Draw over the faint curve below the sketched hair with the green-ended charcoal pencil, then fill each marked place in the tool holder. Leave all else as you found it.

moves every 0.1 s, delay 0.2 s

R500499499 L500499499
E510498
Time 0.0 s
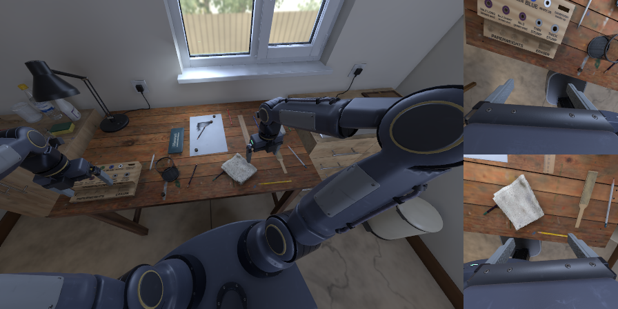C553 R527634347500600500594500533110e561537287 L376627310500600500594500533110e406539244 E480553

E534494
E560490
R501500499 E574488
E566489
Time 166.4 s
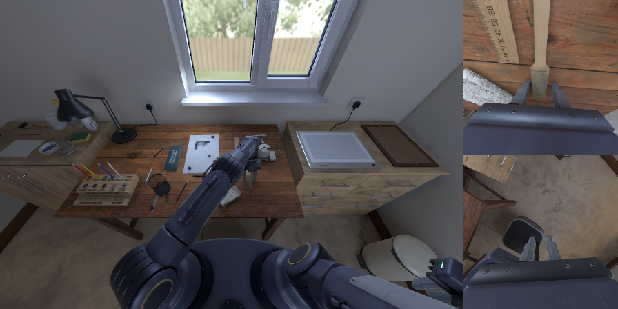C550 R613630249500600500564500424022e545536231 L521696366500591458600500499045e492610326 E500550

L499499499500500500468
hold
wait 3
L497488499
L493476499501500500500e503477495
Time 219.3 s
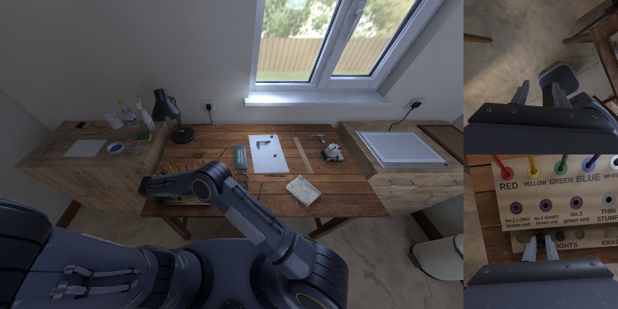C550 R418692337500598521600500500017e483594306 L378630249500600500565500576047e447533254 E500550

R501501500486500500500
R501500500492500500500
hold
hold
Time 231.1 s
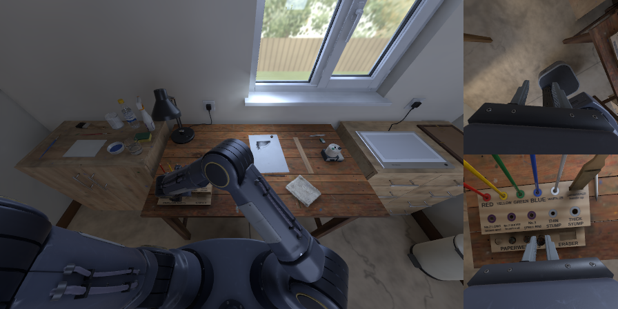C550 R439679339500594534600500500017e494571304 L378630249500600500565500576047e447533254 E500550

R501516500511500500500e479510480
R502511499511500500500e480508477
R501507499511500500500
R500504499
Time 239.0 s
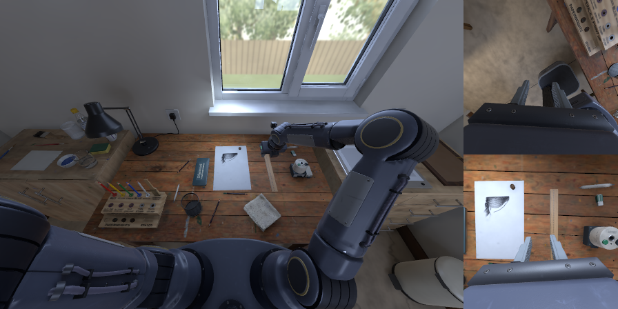C550 R545657382496594534599500512037e572554305 L378630249500600500565500576047e446533254 E500550

R553514527500498500500
R551516527501497499500
R552520528501497499500
R550521528500498500500
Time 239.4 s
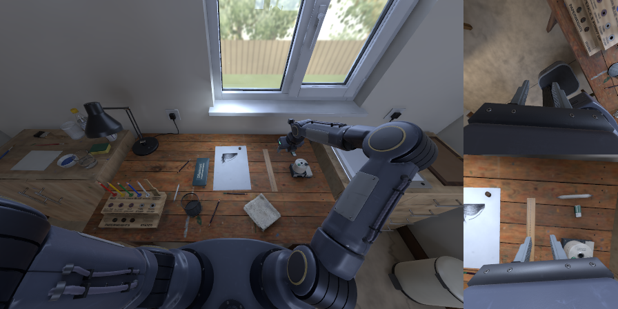C550 R568662394494594533599501515037e585564308 L378630249500600500565500576047e446533254 E500550

R548521528500498500500
R544521526501498500500
R531521520
R517520514501499499500
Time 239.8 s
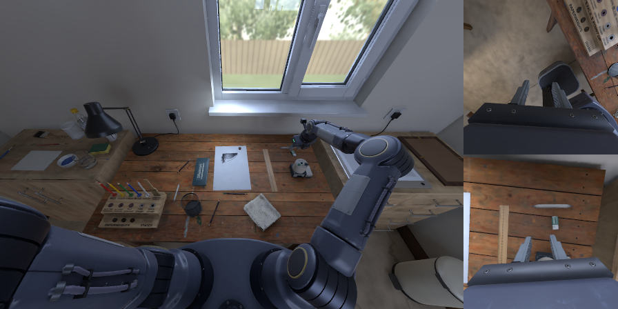C550 R590671406493594533598501519037e593581315 L378630249500600500565500576047e446533253 E500550

R507514509
R503507505
R502503502
hold
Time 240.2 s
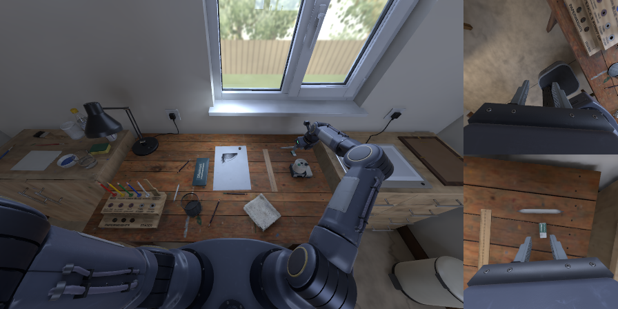C550 R597679412493594533598500520037e595593320 L378630249500600500565500576047e446533253 E500550

hold
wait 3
R498499499
hold
hold
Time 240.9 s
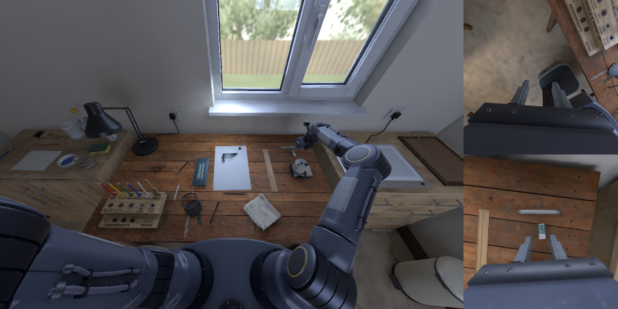C550 R597680412493594534598500520037e595595320 L378630249500600500565500576047e446533253 E500550

hold
R500512503
R500525507500499500497
R499530508
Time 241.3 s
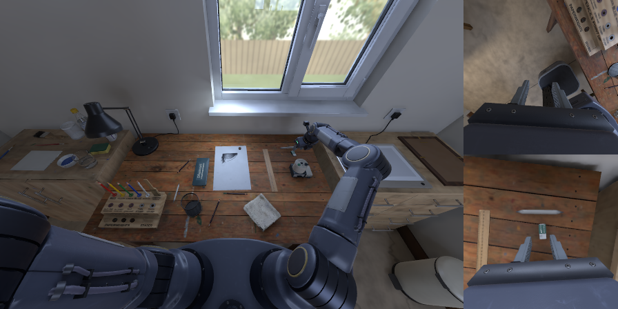C550 R597680412493594534598500520037e595595320 L378630249500600500565500576047e446533253 E500550

R499524507
R499519505
R499513504500500500497
R500506502
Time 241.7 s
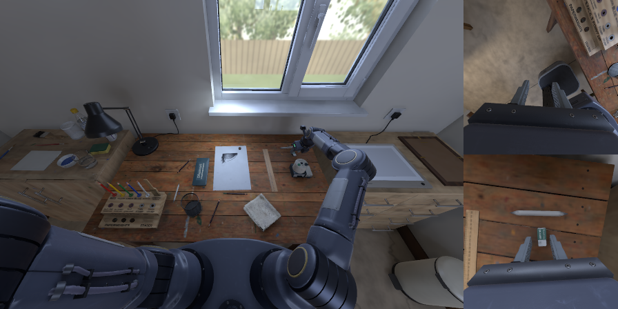C550 R597691416493594533598500521035e593605324 L378630249500600500565500576047e446533253 E500550

hold
hold
R499498499500500500468
R499499499
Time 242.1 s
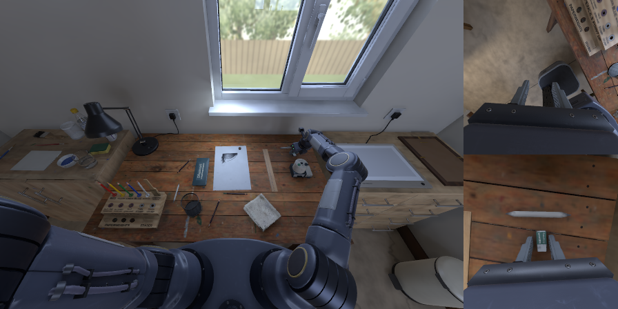C550 R597695417493594533598500521032e591609326 L378630249500600500565500576047e446533253 E500550

hold
R500499499
hold
hold
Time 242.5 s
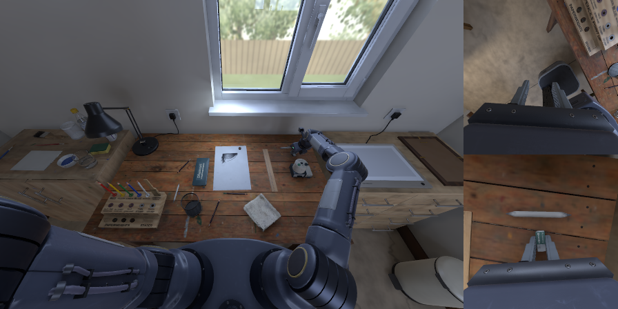C550 R597695417493594533598500521018e591609326 L378630249500600500565500576047e446533253 E500550

R498487499
R494475497501499500500
R484466492501497500500e506470491
R474465486500495500500
R464464482499493500500
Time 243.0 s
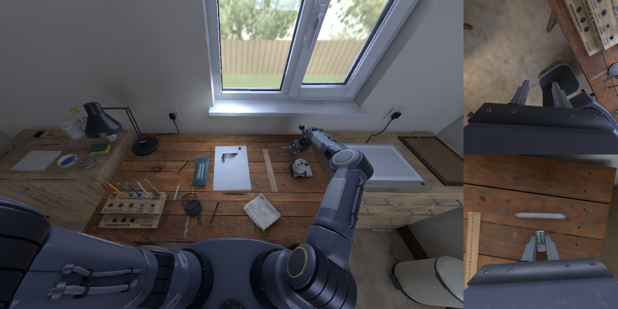C550 R595688416493594534598500522018e592604325 L378630249500600500565500576047e446533253 E500550

R457466479499491500500
R454469477500490500500
R453473476500490501500
R451481474500491501500
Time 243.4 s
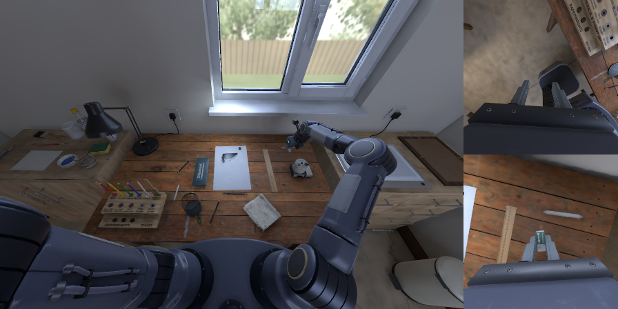C550 R579674408489594532594500533018e592587319 L378630249500600500565500576047e446533253 E500550

R448488473500490500500
R448493472499490500500
R447495471499490500500e488485497
R446496470500489500500
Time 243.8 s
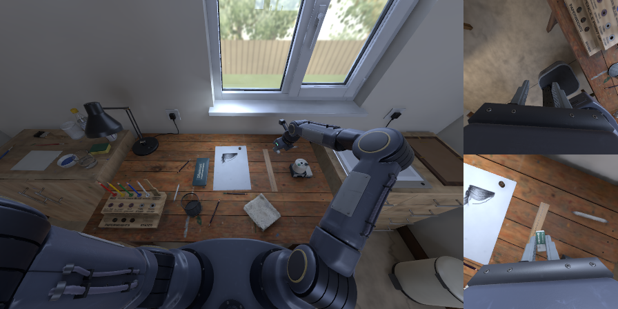C550 R557666398484594531589500546018e588574315 L378630249500600500565500576047e446533253 E500550

R446497470500489500500
R448496471500490501500
R446496470500490501500
R447496470500490500500
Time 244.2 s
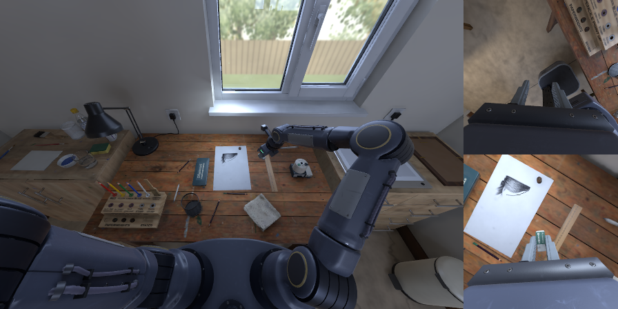C550 R534665385480594528580500560018e581567314 L378630249500600500565500576047e446533254 E500550

R447497470500489500500
R449497471500490500500
R449496471500490500500e477496505
R448496470500490500500
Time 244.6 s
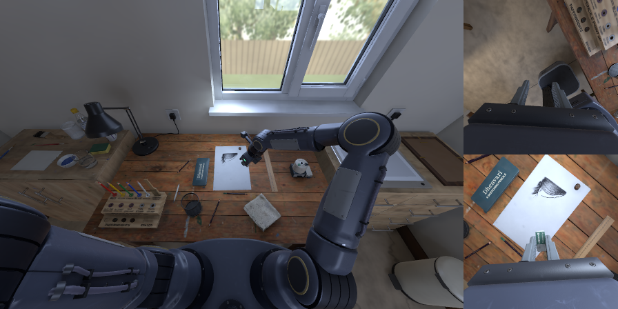C550 R513664374476594525572500570018e571562315 L378630249500600500565500576047e446533254 E500550

R448496470500490501500
R448497470500490501500
R447496470500489500500
R448496471500489500500
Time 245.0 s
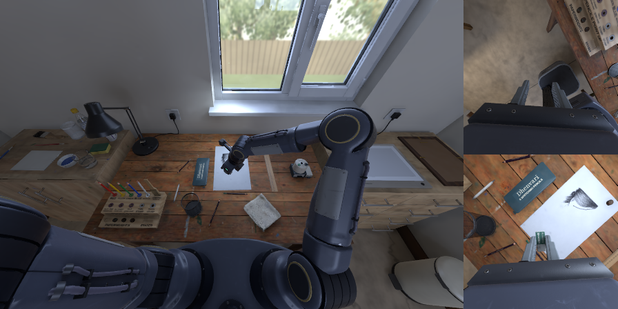C550 R488663360472594520559500581018e560560317 L378630249500600500565500576047e446533254 E500550

R447496470500490501500
R448496469500490500500
R449496470500490500500
R448497470500489501500
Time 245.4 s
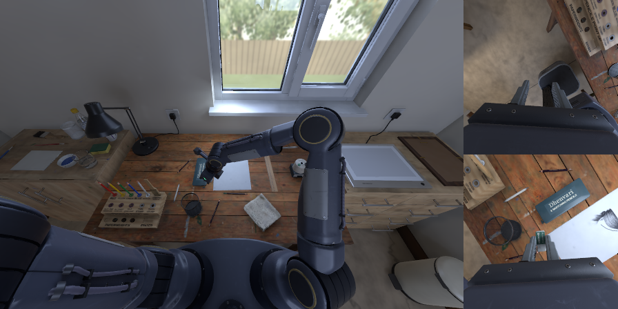C550 R465661348470594516545500589018e545561318 L378630249500600500565500576047e446533254 E500550

R448498470500490501500e464512502
R449501470500490500500
R450506470500490500500
R452512471500491501500
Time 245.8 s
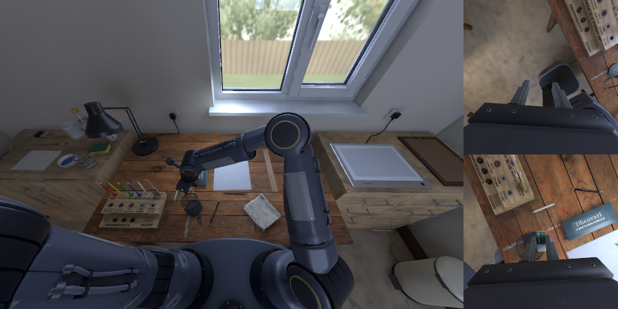C550 R442661335468594511531500595018e529564319 L378630249500600500565500576047e446533254 E500550

R452515470500491501500
R453516471500491501500
R453516470500491501500
R453517471501491500500
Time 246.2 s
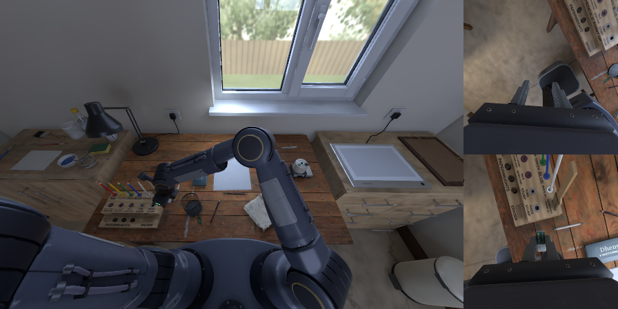C550 R420666323467594505517500599018e511572317 L378630249500600500565500576047e447533254 E500550

R455518473501491500500
R467517483500493501500
R481515494500496501500
R490511499
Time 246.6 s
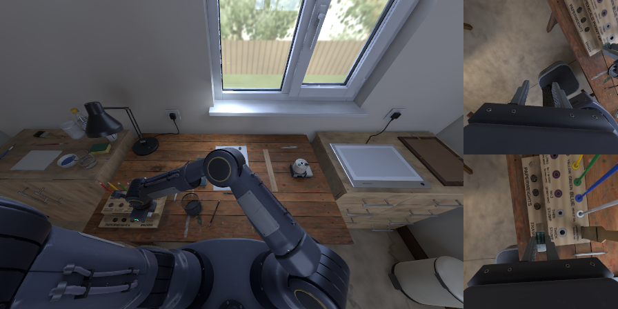C550 R400675311467594501504500600018e493585312 L378630249500600500565500576047e447533254 E500550

R495506500
R498501500
R500501499500499500500
R500500499
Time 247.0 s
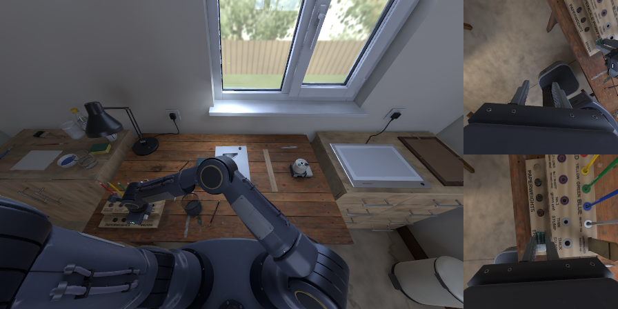C550 R396679311466594500501500600018e487591310 L378630249500600500565500576047e447533254 E500550

hold
hold
hold
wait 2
R502499500e502502503
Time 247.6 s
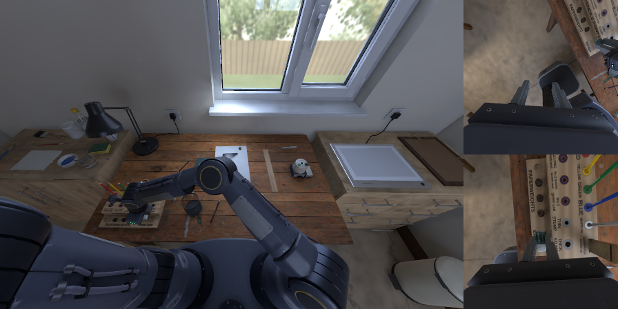C550 R395679311466594500501500600018e487592310 L378630249500600500565500576047e447533254 E500550

R503499500
hold
hold
hold
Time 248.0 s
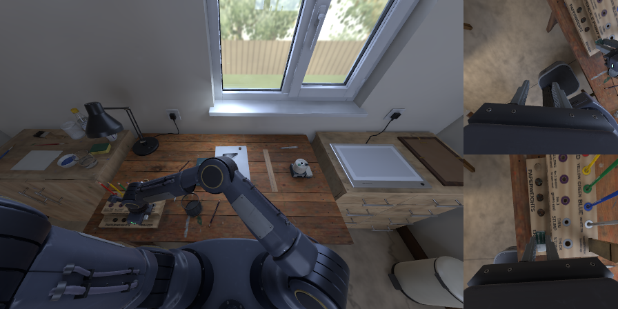C550 R396679311466594500500500600018e488592311 L378630249500600500565500576047e447533254 E500550

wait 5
R501512501503501502500
R502524502506501503500
R502524501507500503500
R500516500508499504500
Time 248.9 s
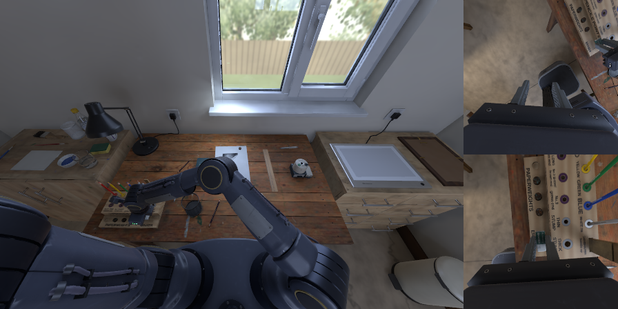C550 R396683311465593503501497600018e487593311 L378630249500600500565500576047e447533254 E500550

R500510499508499504500
R501506499508500504500
R501503499506500503500
R501501499
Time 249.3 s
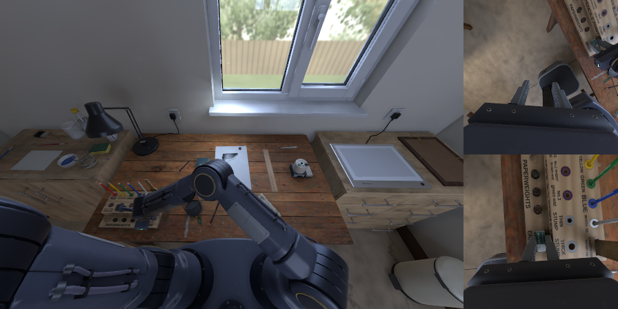C550 R396690312460591513501486599018e484592307 L378630249500600500565500576047e447533254 E500550

R502501499
R503501498
R503500497
R502499497499500500500
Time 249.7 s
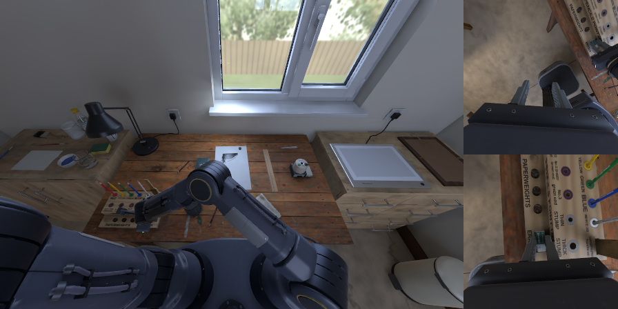C550 R396691311458589516501482598018e482590303 L378630249500600500565500576047e447533254 E500550

R501500499495500498500
R501502501491501495500
R501504501489501494500
R500502501489500495500
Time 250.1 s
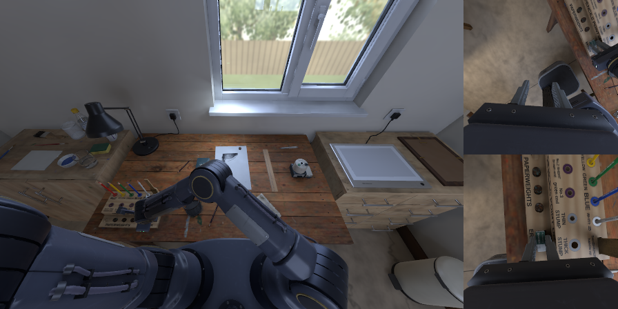C550 R397691311460591512501487599018e483591305 L378630249500600500565500576047e447533254 E500550

R500500500493500498500
R500500500
hold
R501500499500500500500
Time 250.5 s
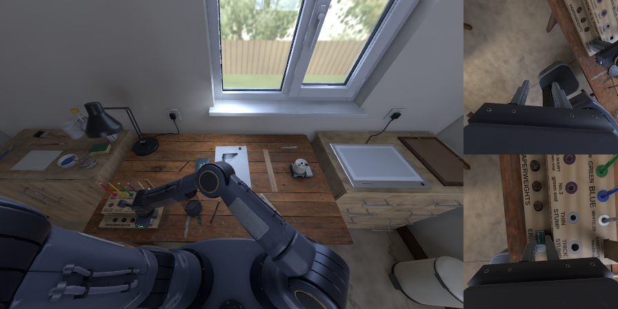C550 R397692311466594500501500600018e486599311 L378630249500600500565500576047e447533254 E500550

R501500499501500500510
R500499498506500500509
R500499497510500500500
R500499498508500500500
R501499499
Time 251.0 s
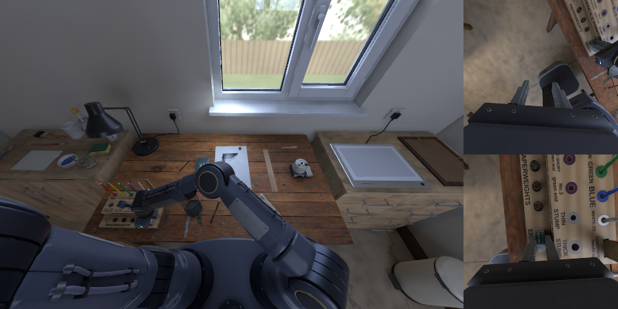C550 R396692311466594504502497600018e485598310 L378630249500600500565500576047e447533254 E500550

hold
hold
hold
hold
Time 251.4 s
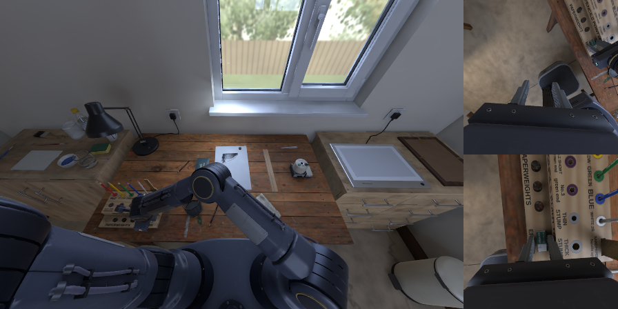C550 R396692311466593510501490599027e483595306 L378630249500600500565500576047e447533254 E500550

hold
R502486498
R504472498500501500500
R513469504500504499500e514477504
R524473514500508499500
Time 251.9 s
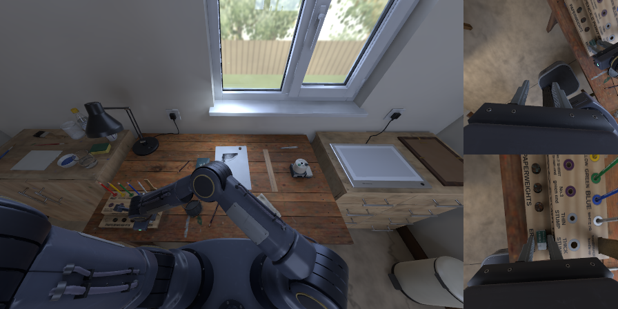C550 R397690311466593510502490599027e483593306 L378630249500600500565500576047e447533254 E500550

R534479528500512499500
R541486536499513498500
R544489540499514498500
R544489541499515498500
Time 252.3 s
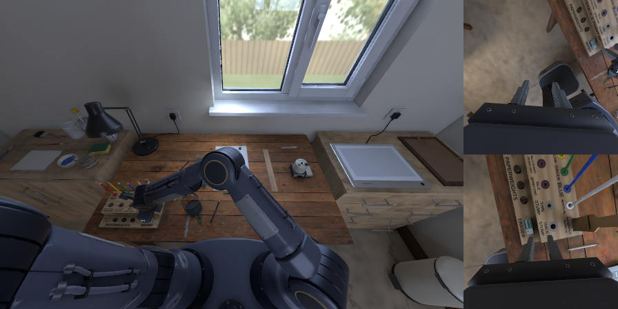C550 R408678319469594514515490598027e491582309 L378630249500600500565500576047e447533254 E500550

R545489541499515498500
R545489541499515498500
R545489541499515498500
R545489541499515498500e530492511
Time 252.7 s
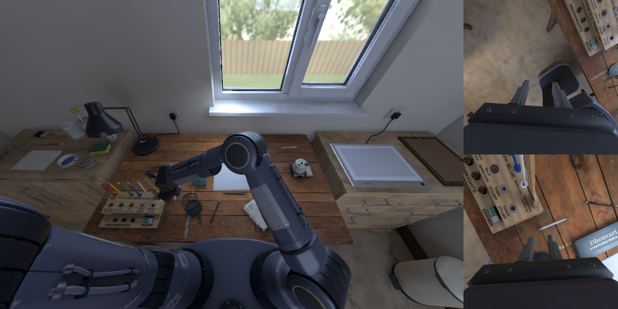C550 R428673337475595519536491593027e504574315 L378630249500600500565500576047e447533254 E500550

R545489540499515498500e530494511
R545488540499515498500
R546488538499514499500
R548489534499514499500
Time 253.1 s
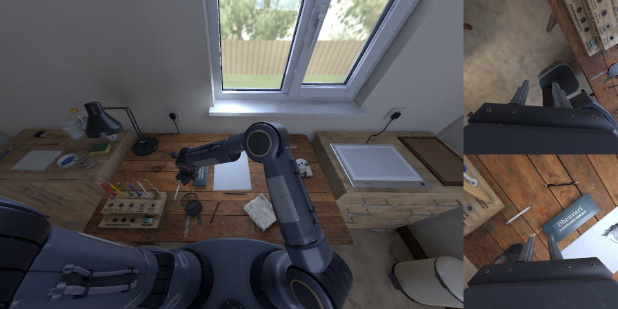C550 R447669355482596522556491582027e518570319 L378630249500600500565500576047e446533254 E500550

R552489526499513498500
R556488518499512499500
R558488511499511499500
R561489509499511499500
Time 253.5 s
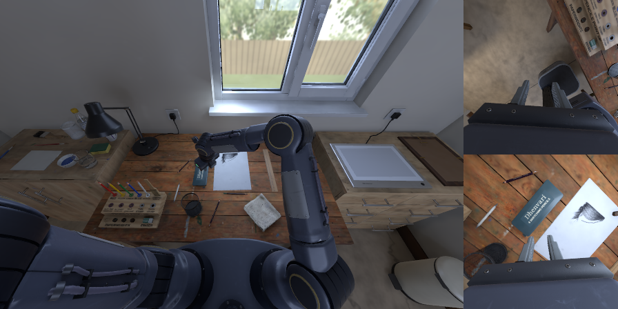C550 R468664368489597523572492569027e530566321 L378630249500600500565500576047e446533253 E500550

R560489508498511499500e538488492
R559489508498511499500e537491491
R561489508498511499500
R561489507498511500500
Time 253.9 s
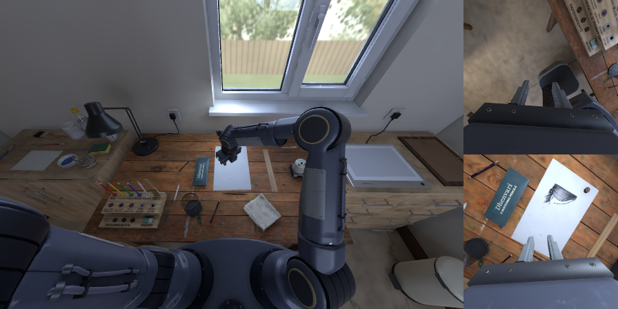C550 R494659373493597523582492557027e546560318 L378630249500600500565500576047e446533254 E500550

R559489507499511500500
R561489507499511499500
R558489504498511499500
R558489500498512500500
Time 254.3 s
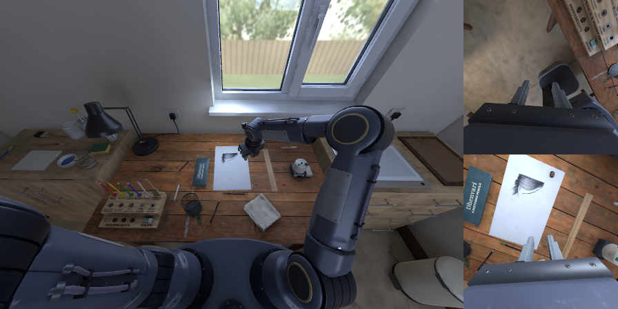C550 R520655376497598521590493542027e561556312 L378630249500600500565500576047e446533254 E500550

R558489490498512500500
R557490480498512500500
R555490474498512500500
R553490473498512500500
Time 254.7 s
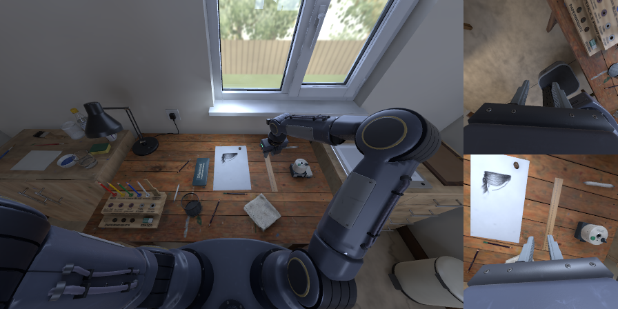C550 R545650374501598518596494526027e571553304 L378630249500600500565500576047e446533253 E500550

R554490472498513500500
R553490472498513500500
R553491471498513500500
R552491471498512500500
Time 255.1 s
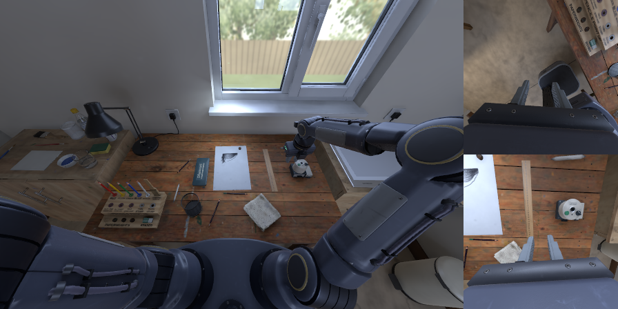C550 R569646362504599515600495507027e578547290 L378630249500600500565500576047e446533254 E500550

R552491469498512500500
R549490467498513500500
R543491460498514500500
R534492454498514501500
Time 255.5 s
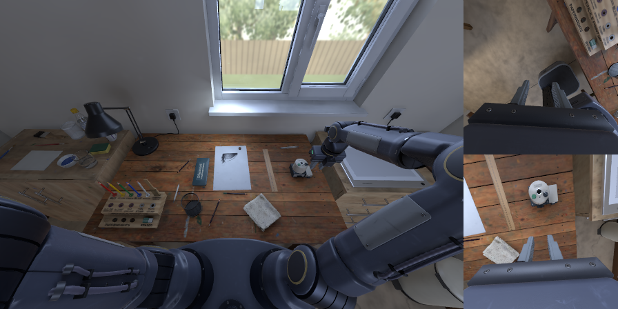C550 R592642349506599512599496489027e581544278 L378630249500600500565500576047e446533254 E500550

R530492448498515501500
R528491445498515501500
R526492446498514501500
R527492445498515501500
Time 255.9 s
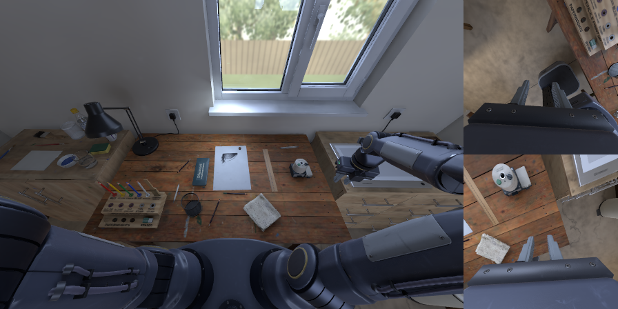C550 R606639329506599508594497467027e579540264 L378630249500600500565500576047e446533254 E500550

R526493446498515502500
R524493445498515502500
R517493443498513501500
R508492442498512501500
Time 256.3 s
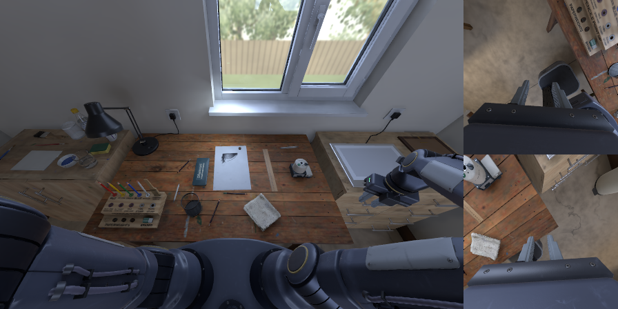C550 R616636309505600505586498450027e573537253 L378630249500600500565500576047e446533254 E500550

R498492442499510502500e472495480
R491493441499509502500
R488494441498508502500
R488494441499508502500
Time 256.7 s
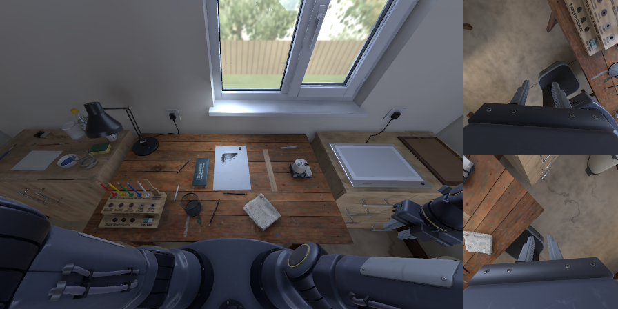C550 R620633284503600502576499435027e563535243 L378630249500600500565500576047e446533254 E500550

R488494439499508502500
R489494445499508501500
R493496466499505501500
hold
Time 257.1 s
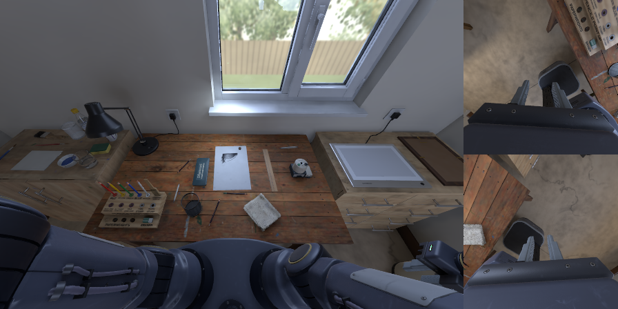C550 R614630255501600501566501425027e549535236 L378630249500600500565500576047e446533254 E500550

R501500500
hold
hold
hold
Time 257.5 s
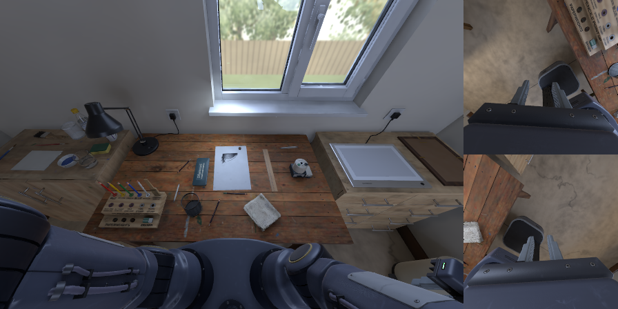C550 R613630249500600501564501423027e545535234 L378630249500600500565500576047e446533254 E500550

R500500501
hold
R500500501
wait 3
B505493500
B514482499
B523470498
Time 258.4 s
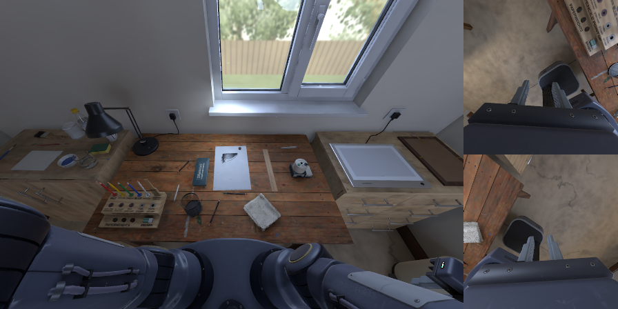C550 R613630249500600500564500423027e545535234 L378630249500600500565500576047e446533254 E500550

B529461498
B532456498
B532457498
B529461498
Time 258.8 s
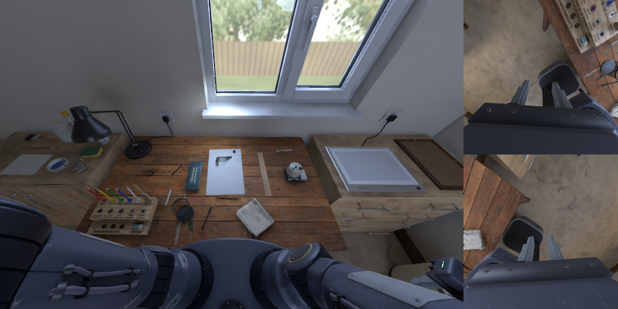C550 R614630250500600500564500423027e546535235 L378630250500600500565500576047e447533254 E500550

B523469499
B515480499
hold
hold
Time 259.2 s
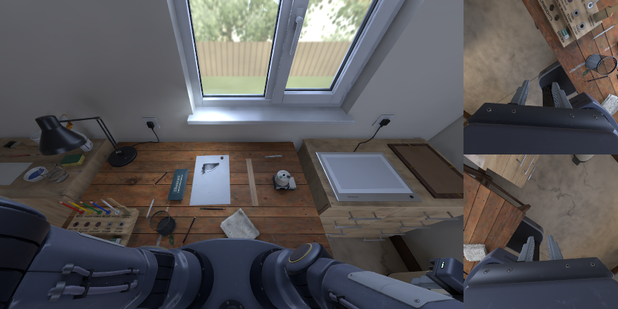C550 R613630249500600500564500423027e545535234 L378630249500600500565500576047e445533253 E500550

hold
hold
hold
hold
